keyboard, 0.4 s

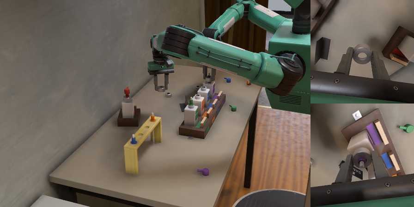R 244 726 1831, 0 100 0, 76 0 -65, 35. L 7 704 1670, 0 100 1, -98 0 -20, 35. Base. Camera 867, -1 43 91, 100 3 0

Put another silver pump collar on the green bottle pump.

R> e48 x35 L> d52 r50 s49 q30 x35
